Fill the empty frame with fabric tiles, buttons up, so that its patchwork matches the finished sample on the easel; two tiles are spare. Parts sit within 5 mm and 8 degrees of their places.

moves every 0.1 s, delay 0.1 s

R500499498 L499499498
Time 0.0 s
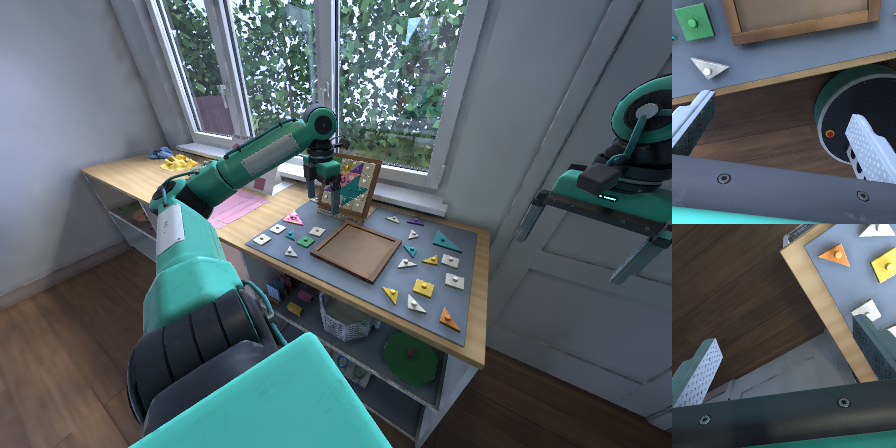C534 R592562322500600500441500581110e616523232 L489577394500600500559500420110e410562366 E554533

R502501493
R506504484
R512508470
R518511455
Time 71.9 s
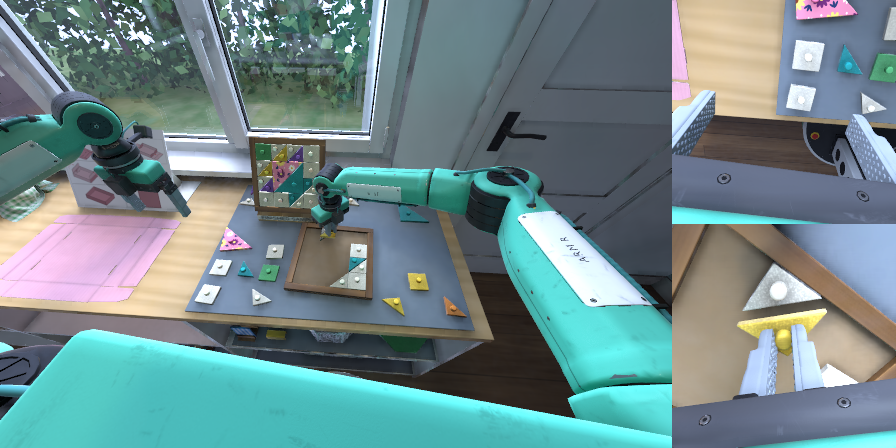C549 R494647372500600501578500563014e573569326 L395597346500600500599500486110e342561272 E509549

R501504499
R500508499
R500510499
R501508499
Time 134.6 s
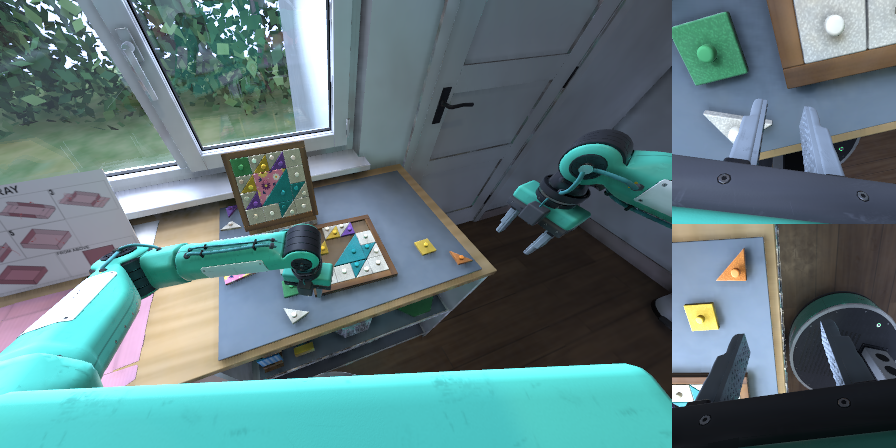C549 R602605332500600500543500410060e659556259 L478648314501600501599499490028e384607304 E498549

L479508481
L490505490499499501500
L496502497
L499500499
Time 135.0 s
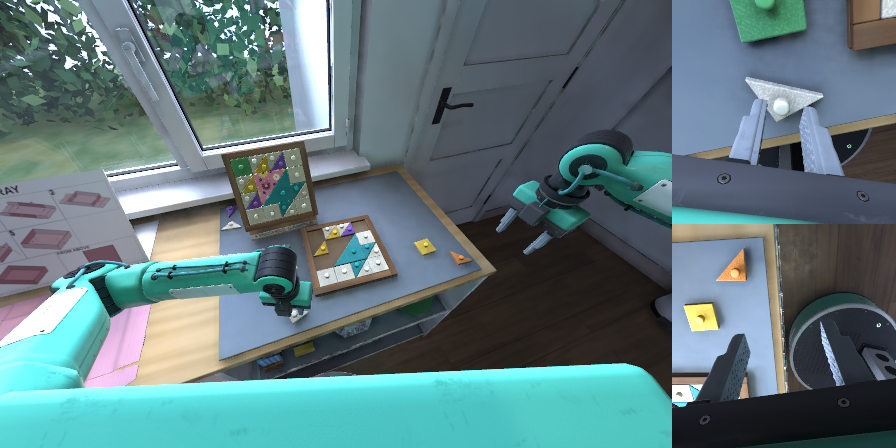C549 R602605332500600500543500410060e659556259 L470651307501600501600500493028e378608299 E498549

hold
L499500499
L499505498
L499510497
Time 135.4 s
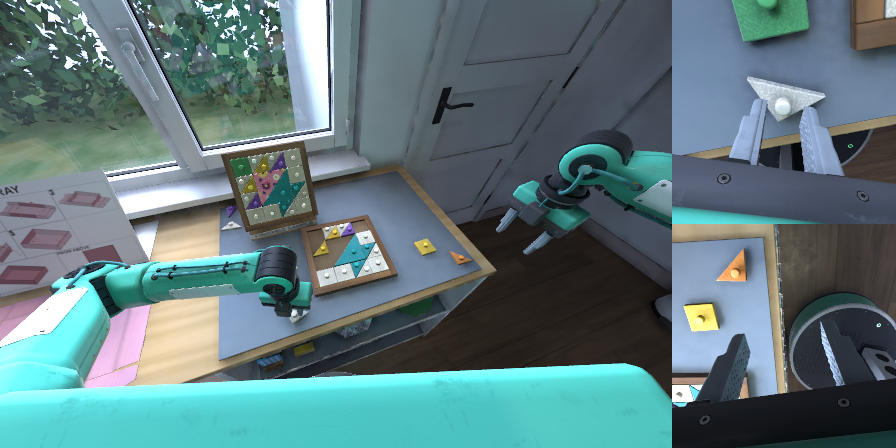C549 R602605332500600500543500410060e659556259 L470652307500600500600500493028e378608299 E498549

L499512497
L499510499
L499506500
hold
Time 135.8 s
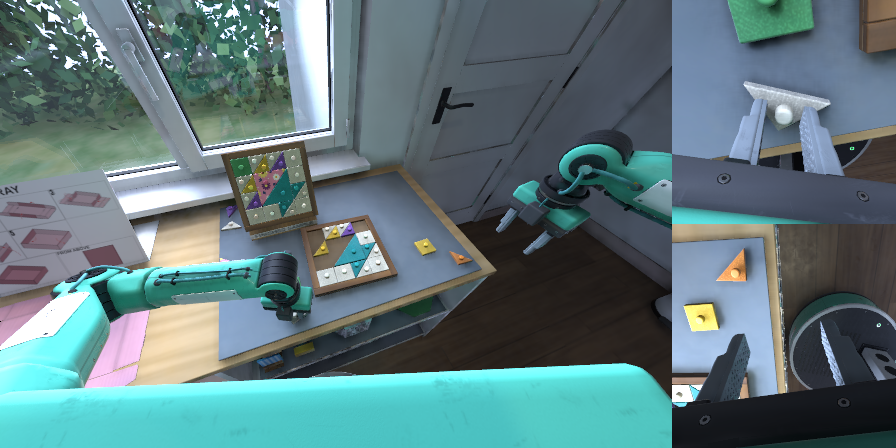C549 R602605332500600500543500410060e659556259 L470656306500600500600500493028e378610297 E498549

hold
L499499499500500500480
hold
hold
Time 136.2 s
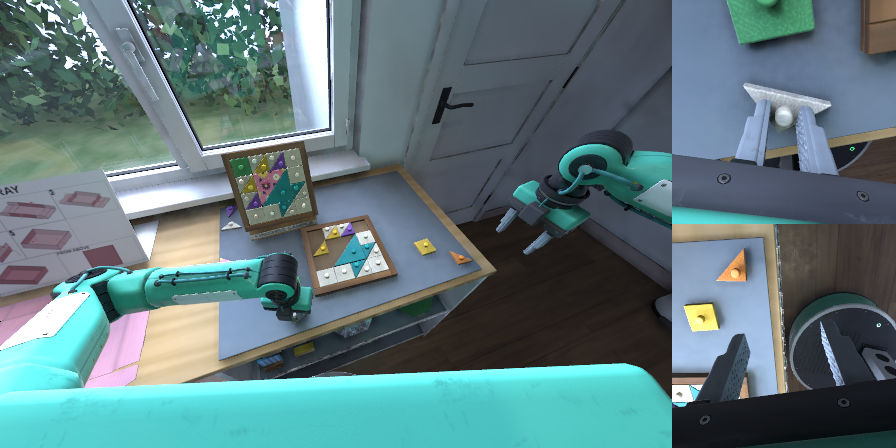C549 R602605332500600500543500410060e659556259 L470656306500600500600500493014e378610297 E498549

hold
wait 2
L500491499
L500482500500501499500
L501478507500507499500
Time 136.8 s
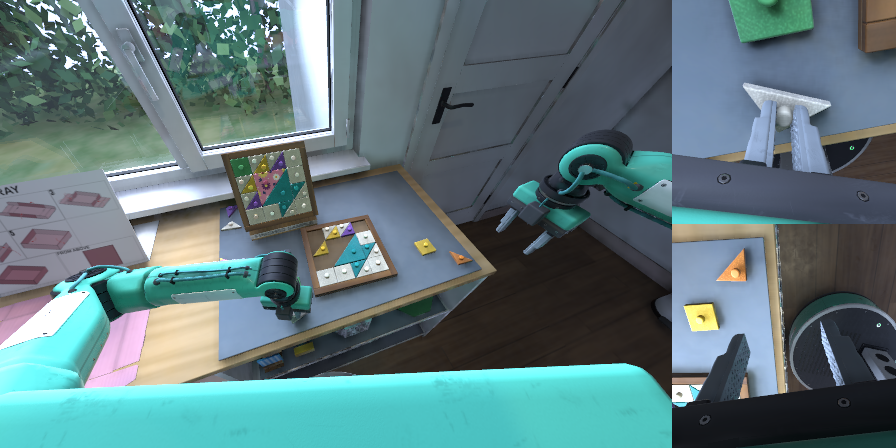C549 R602605332500600500543500410060e659556259 L470652306501600500600499492013e378608298 E498549

L502478515500516500500
L504482527500528501500
L506489538500537500500
L508495544500542500500
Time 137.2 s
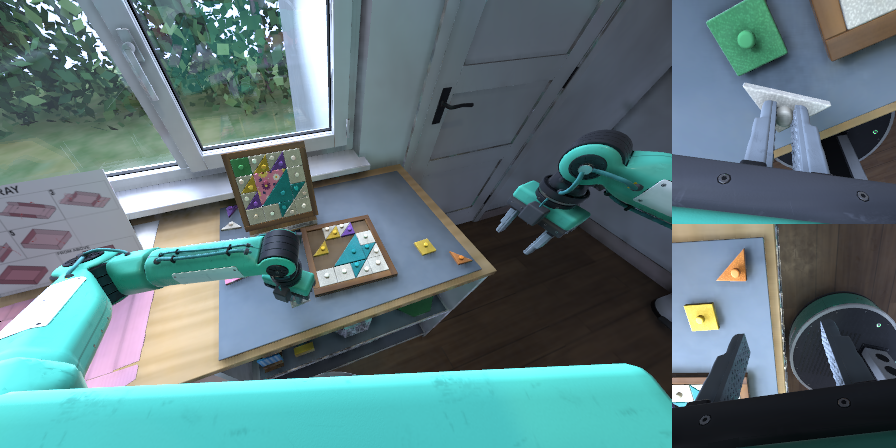C549 R602605332500600500543500410060e659556259 L472645318500600500589500455013e380600306 E498549

L508498545501545500500e511476521
L507499546501546500500e512478519
L508499546501546500500e514482517
L508500545501546499500
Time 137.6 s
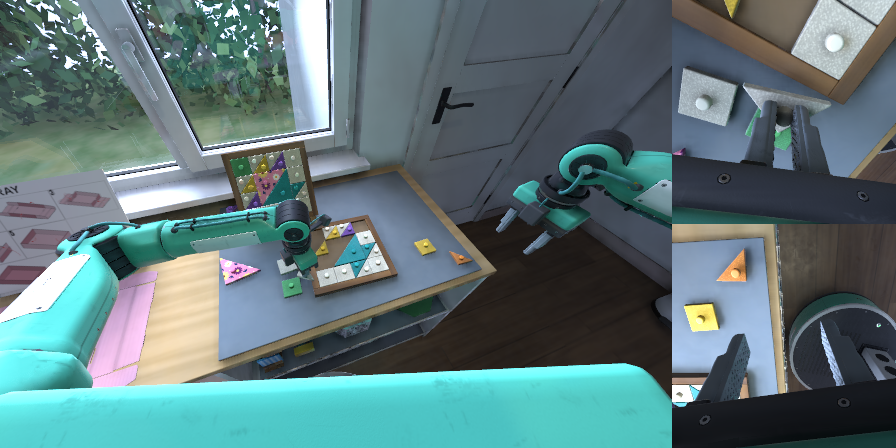C549 R602605332500600500543500410060e659556259 L476645338500600500541500409013e386591314 E498549

L508501545501546499500
L507502544501545500500
L507503541501542500500
L505504531501532499500
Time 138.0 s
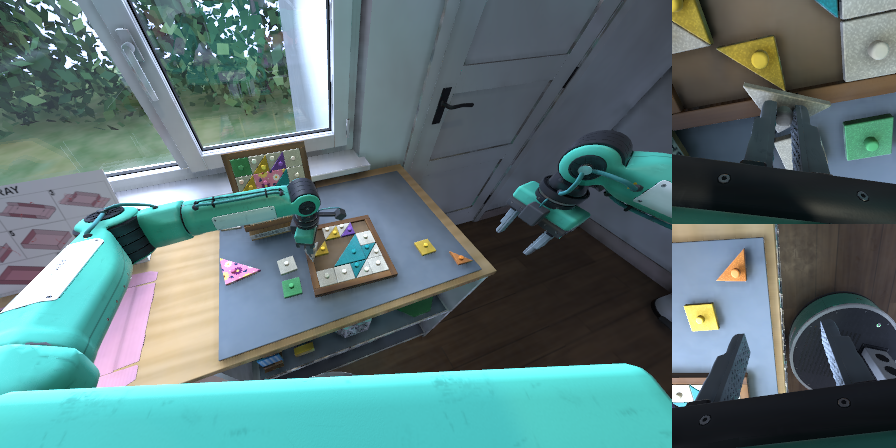C549 R602605332500600500543500410060e659556259 L479646357500600500476500403013e394586320 E498549

L503504521501521499500
L501503509501511500500
L500500502
hold
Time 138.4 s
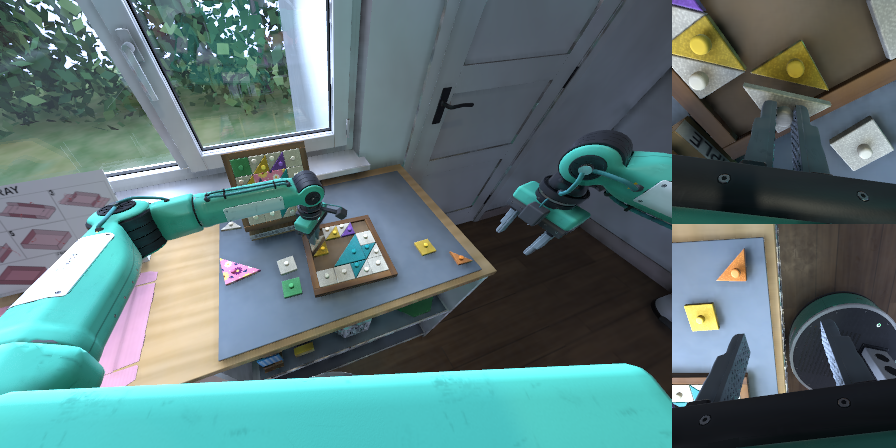C549 R602605332500600500543500410060e659556258 L480648363501600501457501410013e397586322 E498549

L499499499
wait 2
L499504499
L500508498
L500509498
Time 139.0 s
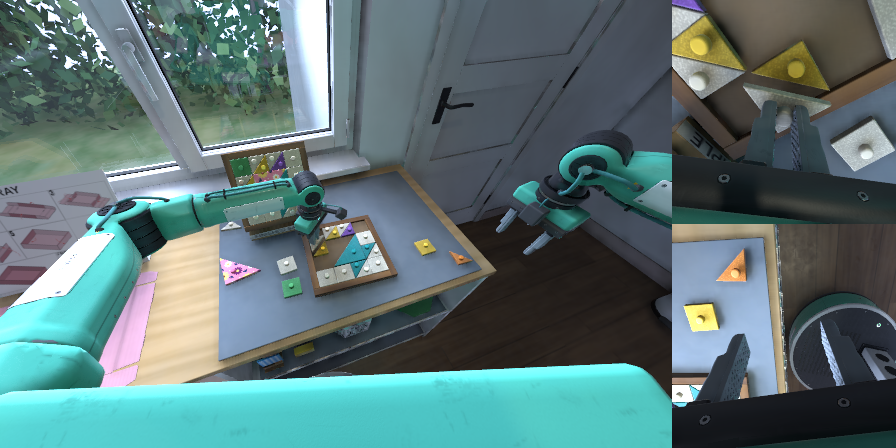C549 R602605332500600500543500410060e659556259 L480649363501600501457501410013e397587321 E498549

L499508499
L499507499
L499506497
L499505497
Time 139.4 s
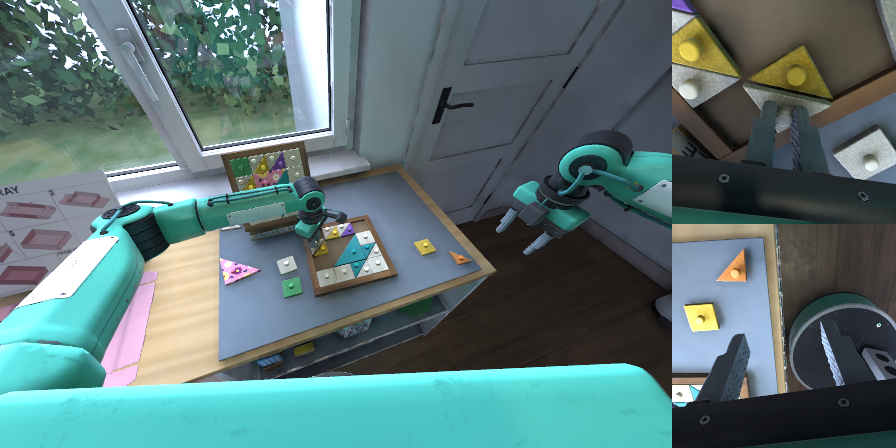C549 R602605332500600500543500410060e659556258 L480653363501600501457501410013e397588321 E498549

L499504498
L499502499
hold
hold
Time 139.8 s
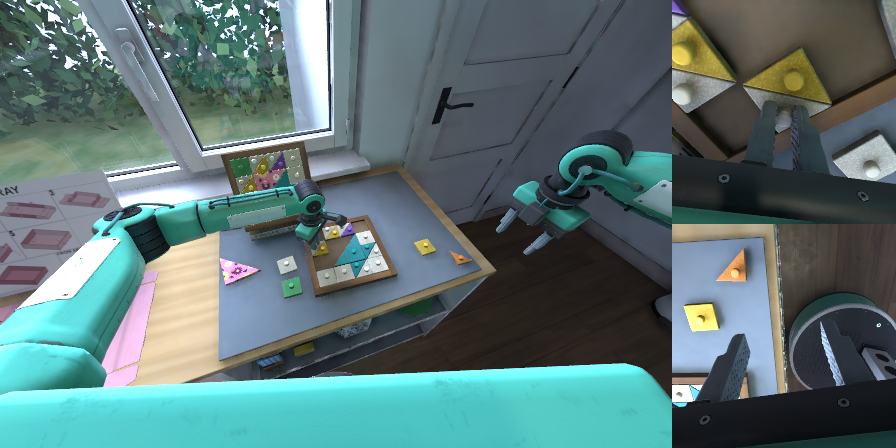C549 R602605332500600500543500410060e659556259 L480654363501600500457501410013e397589321 E498549

L499500499500500500510
L499500499500500500507
hold
L499497499
L499491499e500493503
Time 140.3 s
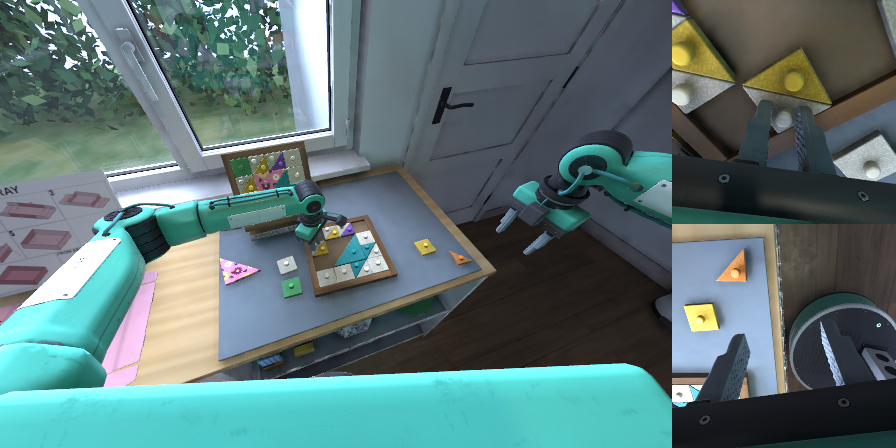C549 R602605332500600500543500410060e659556258 L480654362500600500457500410020e397589321 E498549

L498484499501500500508
L489482499500497499500
L477483499499493498500
L460490498499487498500
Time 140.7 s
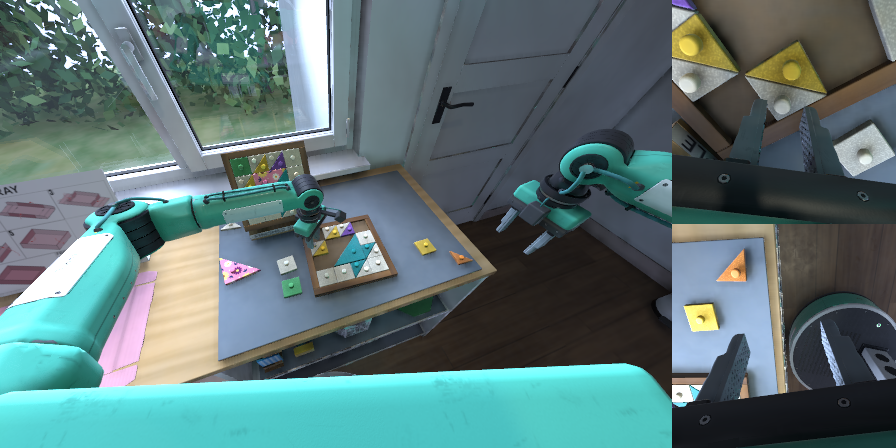C549 R602605332500600500543500410060e659556259 L477648362501600501460501408028e392585320 E498549

L446496497499483497500
L438500496499481497500
L436499497499480497500e455495467
L436499499499479497500e457492465
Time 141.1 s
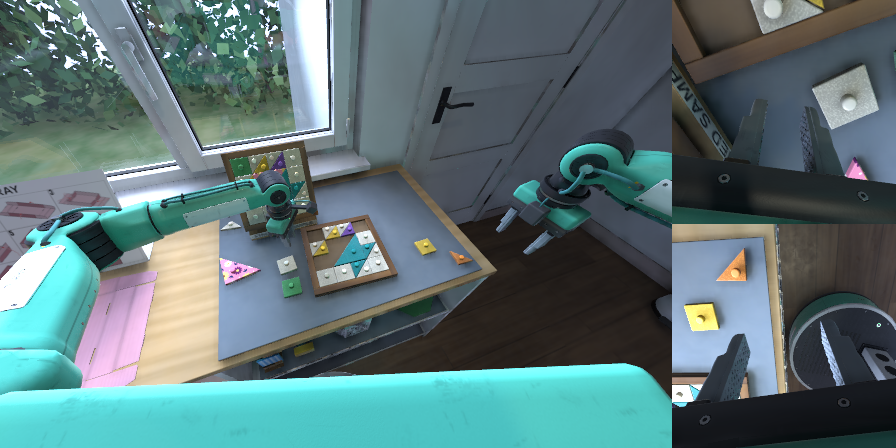C549 R602605332500600500543500410060e659556258 L454646361505600500485501401028e372584307 E498549

L436500501499479496500
L435500503500480496500
L435500507500482497500
L438500515500486498500
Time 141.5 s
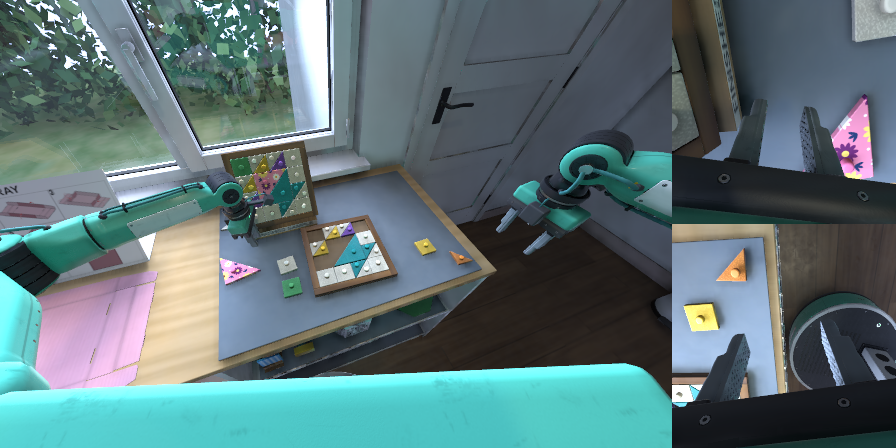C549 R602605332500600500543500410060e659556259 L426646362511599502515500401028e357581291 E498549

L444500525500490499500
L456502538e505497508
L471505546501499500500e517501523
L485506541e521503527
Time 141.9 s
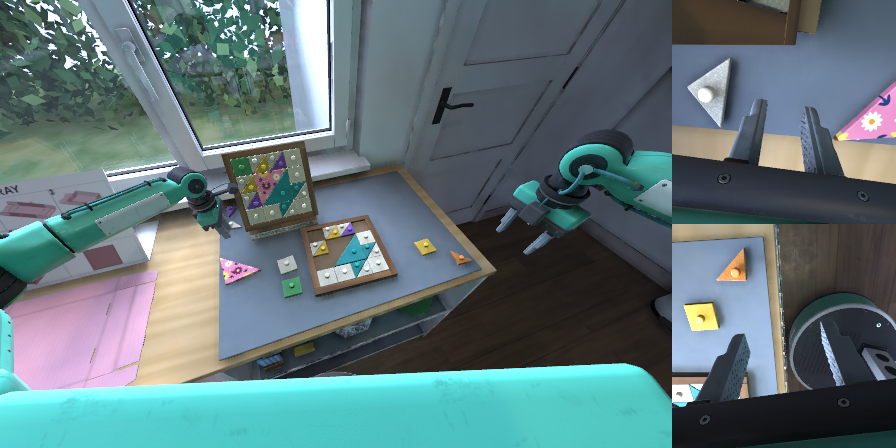C549 R602605332500600500543500410060e659556259 L404647376513599503527500404028e358580293 E498549

L494506528
L499503514
hold
hold
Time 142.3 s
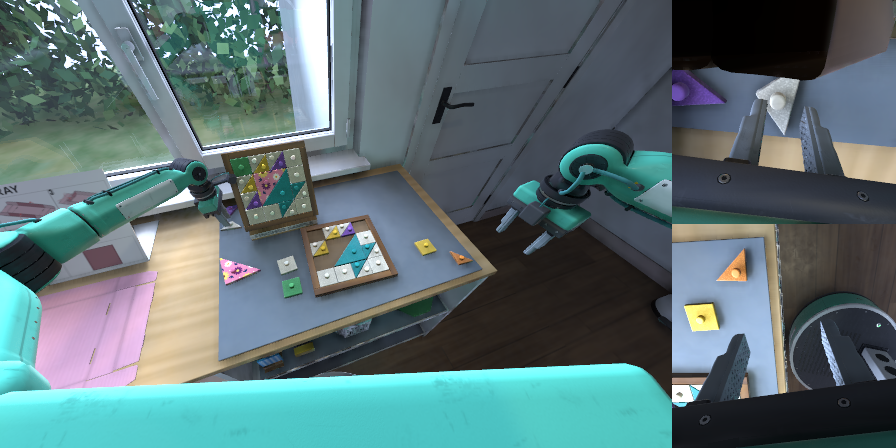C549 R602605332500600500543500410060e659556258 L401650386513599504527500404028e362581297 E498549

hold
hold
hold
L501499500
hold
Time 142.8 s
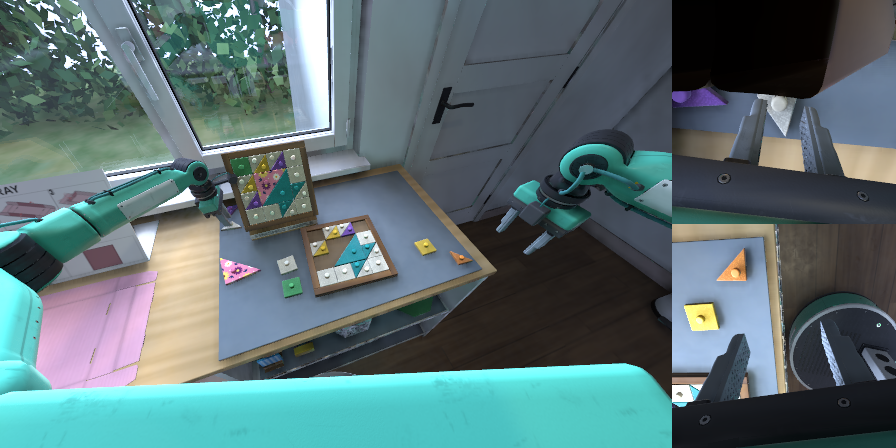C549 R602605332500600500543500410060e659556258 L401650386512599504527500404028e363581297 E498549

hold
hold
L500504501
L500509502
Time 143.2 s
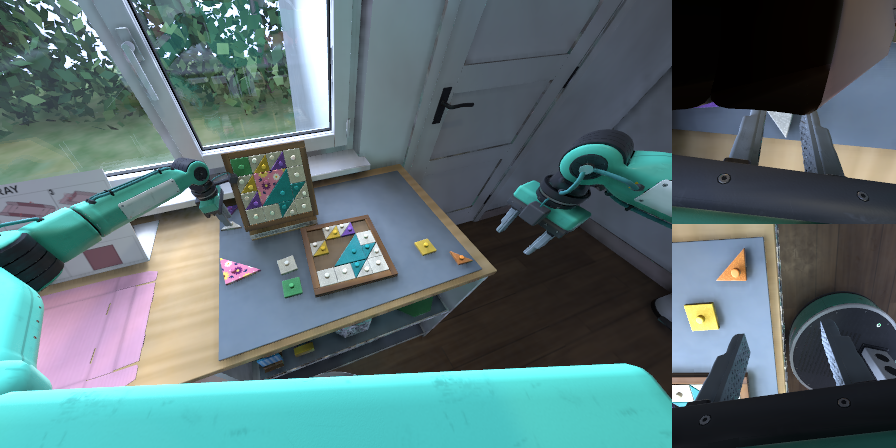C549 R602605332500600500543500410060e659556259 L402650387512599504527501404028e363582298 E498549

L500511501
L500509500
L500507499
L500504499
